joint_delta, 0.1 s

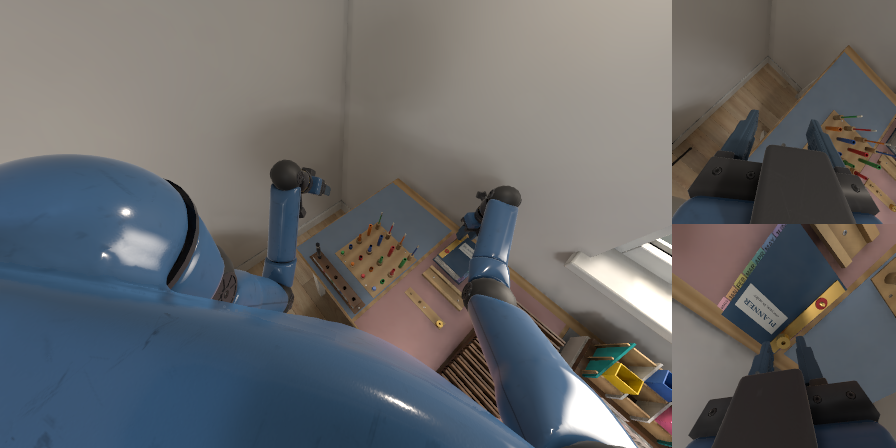R joints 2 39 57 0 -96 151, 655 -237 861, 0 0 -100, -45 89 0, 34. L joints 16 5 130 9 -102 -2, 511 301 1006, 56 0 -83, 12 -99 9, 70. Torso joints 685. Base. Camera 92 29 1595, 47 22 -86, 43 -90 0

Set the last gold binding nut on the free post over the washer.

R502458588500449399497 L500500501500500500500 B500500500
